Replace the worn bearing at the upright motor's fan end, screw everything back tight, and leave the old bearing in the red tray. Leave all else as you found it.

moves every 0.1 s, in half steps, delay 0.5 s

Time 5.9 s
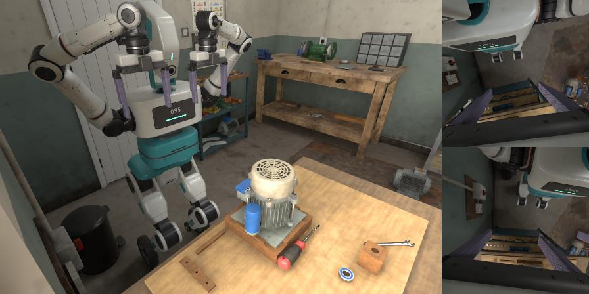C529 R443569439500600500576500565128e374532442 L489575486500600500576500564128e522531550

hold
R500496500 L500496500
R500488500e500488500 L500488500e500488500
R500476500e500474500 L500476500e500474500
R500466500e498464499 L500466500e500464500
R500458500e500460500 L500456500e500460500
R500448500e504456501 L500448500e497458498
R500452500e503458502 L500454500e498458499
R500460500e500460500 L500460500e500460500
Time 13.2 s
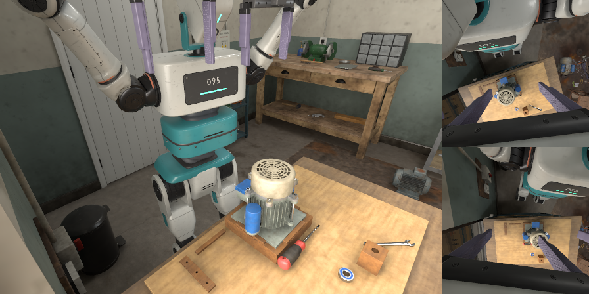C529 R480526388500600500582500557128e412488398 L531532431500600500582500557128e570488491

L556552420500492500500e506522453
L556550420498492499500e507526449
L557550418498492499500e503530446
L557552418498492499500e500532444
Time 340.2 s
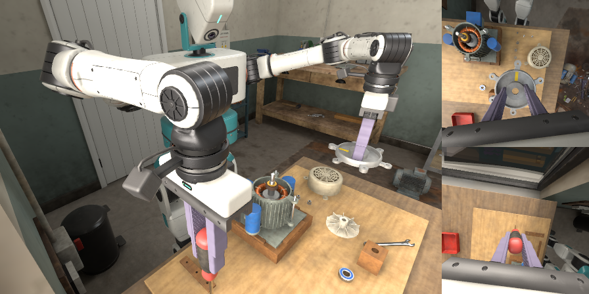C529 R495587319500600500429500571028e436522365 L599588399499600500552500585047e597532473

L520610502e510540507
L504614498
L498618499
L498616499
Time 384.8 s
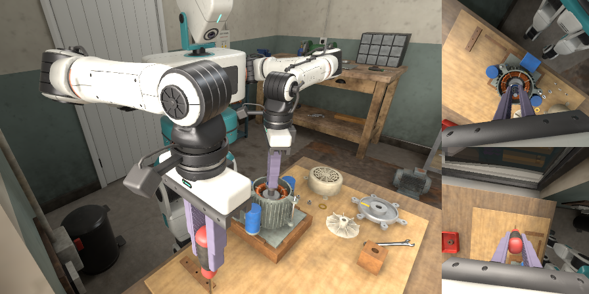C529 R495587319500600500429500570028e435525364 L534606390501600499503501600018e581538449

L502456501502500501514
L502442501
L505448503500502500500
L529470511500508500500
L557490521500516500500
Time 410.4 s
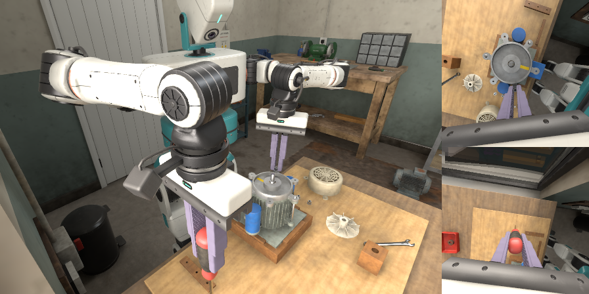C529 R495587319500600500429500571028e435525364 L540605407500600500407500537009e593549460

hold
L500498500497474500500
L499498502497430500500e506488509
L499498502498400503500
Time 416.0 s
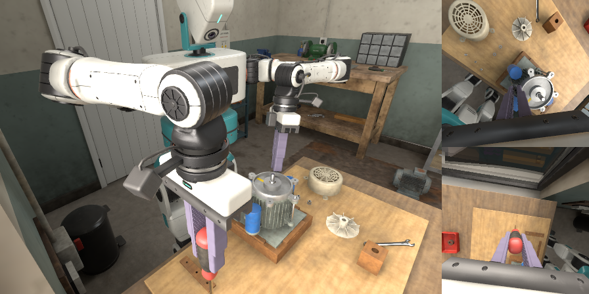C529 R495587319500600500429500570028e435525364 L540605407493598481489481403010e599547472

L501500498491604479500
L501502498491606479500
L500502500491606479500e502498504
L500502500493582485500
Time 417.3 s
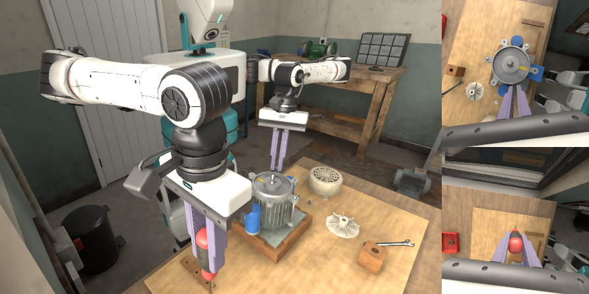C529 R495587319500600500429500570028e435525364 L540605407493598481407500538009e600548472

L500500500506414516500
L500500500508398520500
L500500500507396522500e500496503
L500500500507394522500
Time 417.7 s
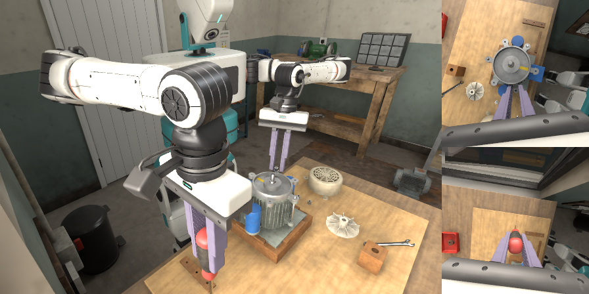C529 R495587319500600500429500571028e435525364 L541605407493598481407500537019e599547472

L500500500509394521500
L500500500509394521500
L500500500508394520500e500494500
L499500502508394520500
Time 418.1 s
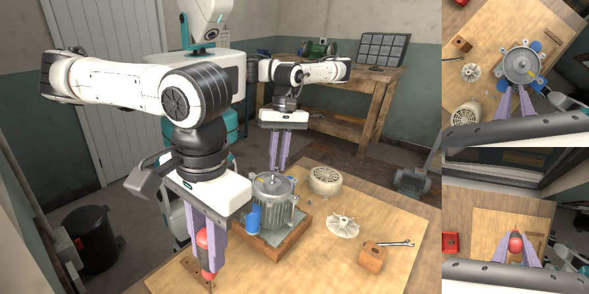C529 R495587319500600500429500571028e435525364 L540605407493598480404488475019e600548472

L500500500507394522500
L500500500507394522500
L500500500508394520500e500494500
L500500500509394521500
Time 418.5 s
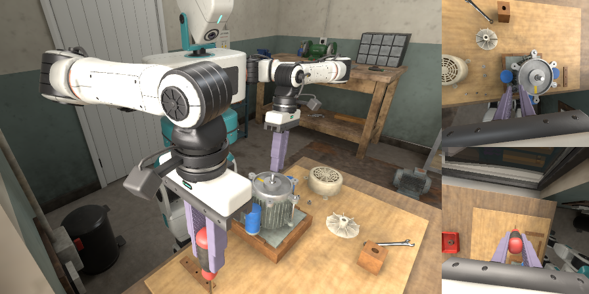C529 R495587319500600500429500571028e435525364 L540605407493598481455480413019e599547472

L500500500508394523500
L500500500507394522500e502496504
L500500500508394520500
L500500500509394521500
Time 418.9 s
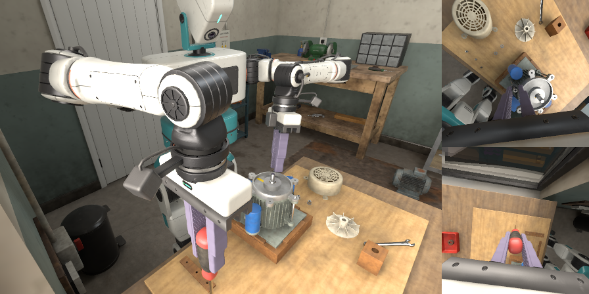C529 R495587319500600500429500570028e435525364 L541605407493598480536484408019e599547472

L500500500508396523500
L500500500507396522500e500494503
L499500502508394520500
L499500502509394521500
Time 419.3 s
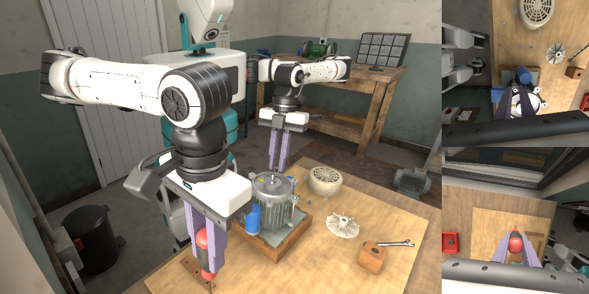C529 R495587319500600500429500571028e435525364 L541605407493598480593499463019e599546472

L500500500507394522500
L500500500507394522500e500496503
L500500500507394522500
L500500500509394521500
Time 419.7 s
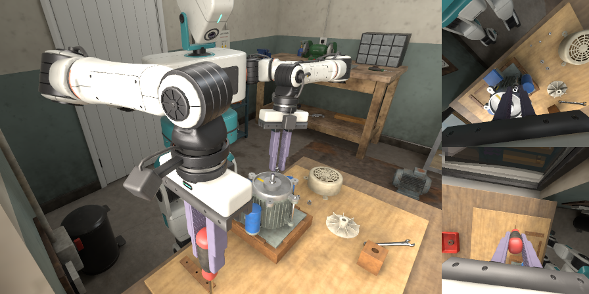C529 R495587319500600500429500570028e435525364 L541605407493598480590515542019e599546472

L500500500508402520491
L500500500504440512500
hold
L500500500500496500500
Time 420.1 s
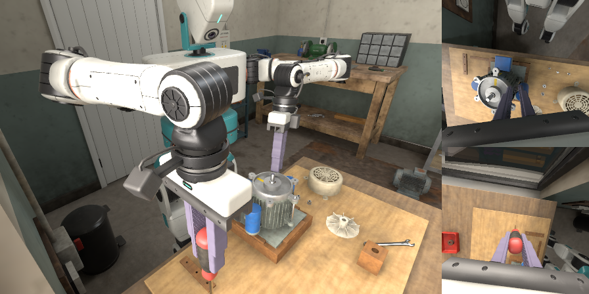C529 R495587319500600500429500571028e435525364 L540605407493598480528521594019e599545472

L500500500498506499497e500492503
L500500500497546490500
L500500500494586484500
L500500500492602480500
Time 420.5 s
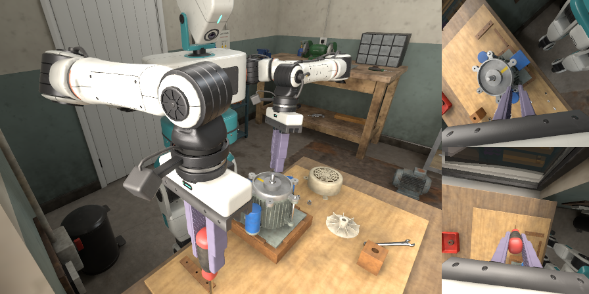C529 R495587319500600500429500571028e435525364 L540605407493598480471517594012e599546472

L501500498491606479500
L501500498492606477500e502498501
L501500498491606479500
L501500498491606479500
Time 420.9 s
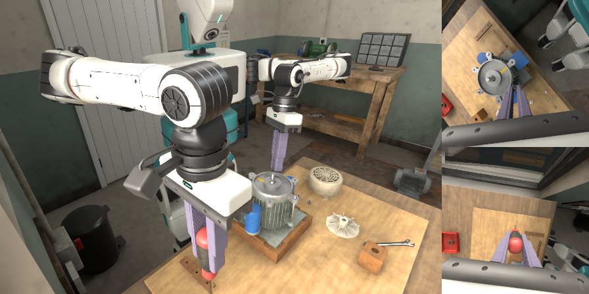C529 R495587319500600500429500570028e435525364 L540605407493598481494519598010e599545472

L500500500491606479500
L500500500492606477500e500496500
L500500500493606478500
L500500500492606480500
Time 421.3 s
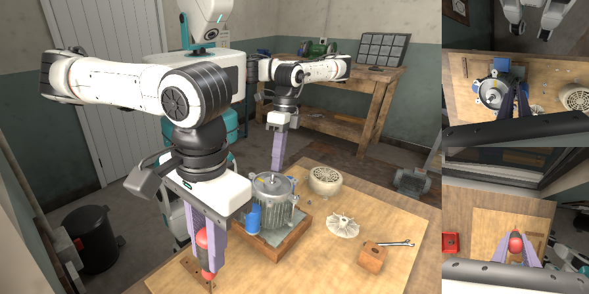C529 R495587319500600500429500571028e435525364 L540605407493598481569519570010e600546472

L500502500492606480500
L500502500491606479500e498500499
L500500500492604477500
L500500500492604477500
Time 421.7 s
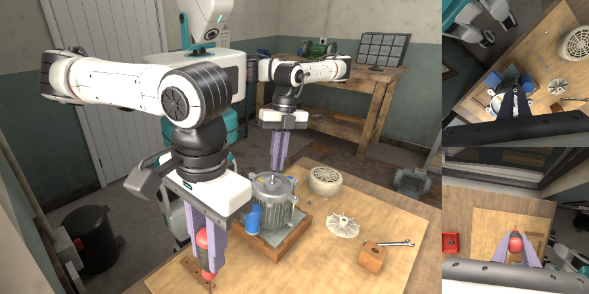C529 R495587319500600500429500571028e435525364 L540605407493598481600506496010e599546472

L500500500491606479500
L500500500491608479500e502498504
L501500498492606477500
L501500498492606477500
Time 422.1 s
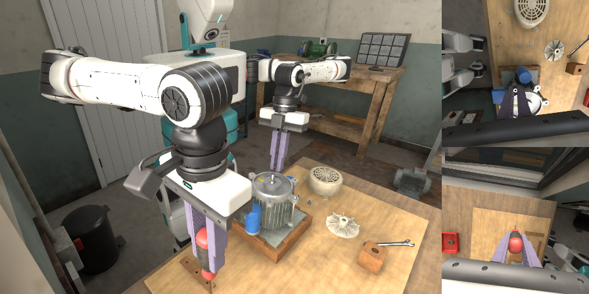C529 R495587319500600500429500571028e435525364 L540605407492598481565490425010e599547472

L501500498491606479500
L501500498492606480500
L501500498491606479500e502498504
L501502498491606479500
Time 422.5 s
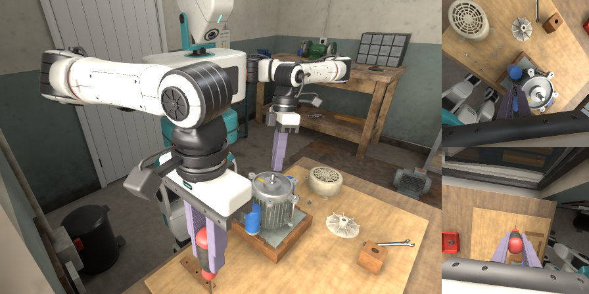C529 R495587319500600500429500571028e435525364 L540605407493598481488480403010e599547472

L500502500491604479500
L500502500492604480500
L500502500494598481500e500500500
L501500498496562488500
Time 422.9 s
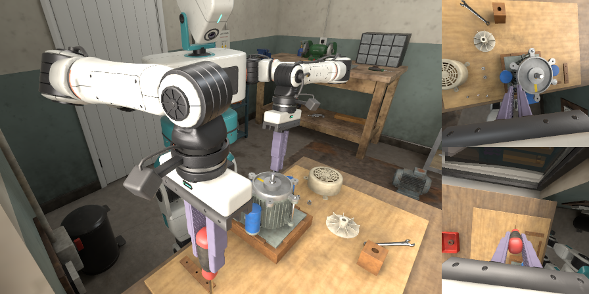C529 R495587319500600500429500570028e435525364 L540605407493598481419483444010e599547472

L501500498498522496500
hold
hold
L500500500498498499509
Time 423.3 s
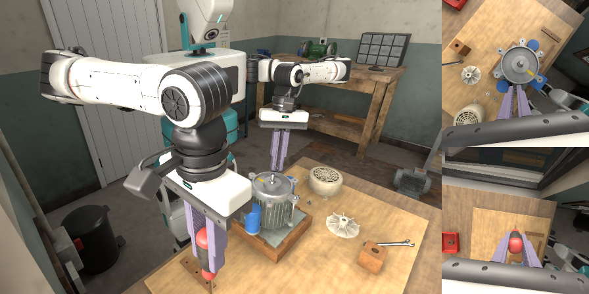C529 R495587319500600500429500570028e435525364 L540605407493598481402497520010e599548472

hold
L500500500500500500500
hold
hold
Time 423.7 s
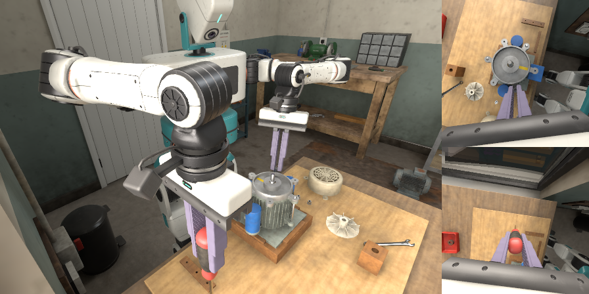C529 R495587319500600500429500571028e435525364 L540605407492598481407500538010e600548472

hold
L500500500502492501500
L500500500503456510500
L500500500506416516500
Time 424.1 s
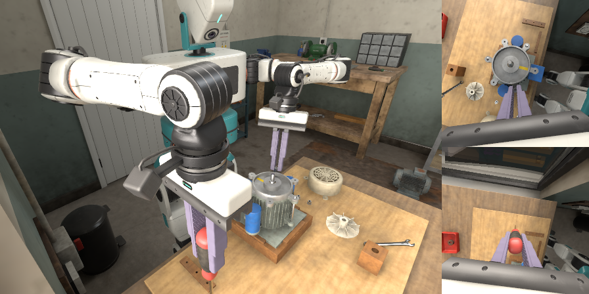C529 R495587319500600500429500571028e435525364 L541605407493598480407501537019e600548472

L500500500508398520500e498494499
L500500500507394522500
L500500500507394522500
L500500500508394520500
